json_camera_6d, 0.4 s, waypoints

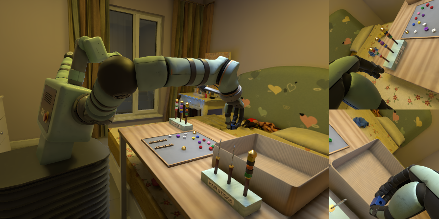R 230 54 598, -5 97 25, 83 -9 54, 11, tips 13 25 104, 18 49 106, 4 50 106. L -244 -179 1257, -5 97 23, -100 -4 -5, 81, tips 13 10 103, 18 -89 104, 3 -90 105. Base. Camera 1209, 5 -97 -23
{"right": {"position": [0.230, 0.054, 0.598], "rotation": [-0.549, -0.235, 0.802, 0.834, -0.092, 0.544], "gripper": 0.011, "thumb": [0.013, 0.025, 0.104], "index": [0.018, 0.049, 0.106], "middle": [0.004, 0.050, 0.106]}, "left": {"position": [-0.244, -0.179, 1.257], "rotation": [0.040, 0.234, -0.972, -0.998, -0.037, -0.050], "gripper": 0.081, "thumb": [0.013, 0.010, 0.103], "index": [0.018, -0.089, 0.104], "middle": [0.003, -0.090, 0.105]}, "base": [0.000, 0.000, 0.000]}

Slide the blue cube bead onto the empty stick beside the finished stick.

{"right": {"position": [0.237, 0.079, 0.576], "rotation": [-0.577, -0.220, 0.787, 0.815, -0.095, 0.571], "gripper": 0.000, "thumb": [0.015, 0.037, 0.101], "index": [0.018, 0.042, 0.103], "middle": [0.004, 0.045, 0.104]}, "left": {"position": [-0.244, -0.179, 1.257], "rotation": [0.040, 0.234, -0.971, -0.998, -0.037, -0.050], "gripper": 0.081, "thumb": [0.013, 0.010, 0.103], "index": [0.018, -0.089, 0.104], "middle": [0.003, -0.090, 0.105]}, "base": [0.000, 0.000, 0.000]}
